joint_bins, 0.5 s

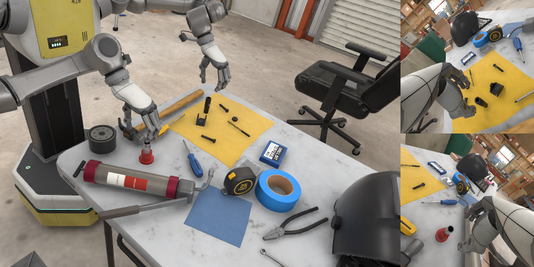R joints 67 49 -63 128 43 -89 75, 608 -83 875, 5 -3 -100, 98 21 4, 62, tips 12 11 134, 25 90 135, 7 90 135, -11 89 132. L joints 49 76 -34 118 -118 81 -126, 566 298 874, 0 0 -100, -100 -7 0, 52, tips 13 -17 134, 25 -85 135, 6 -87 135, -11 -87 131. Torso joints 567. Camera 1086 -519 1405, -42 66 -63, 76 63 15

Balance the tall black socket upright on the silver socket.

121 182 155 147 162 147 105 171 128 128 128 128 129 129 128 128 128 128 129 128 122 124 122 126 117 123 131 130 128 128 128 128 128 128 128 128 128 128 128 128 127
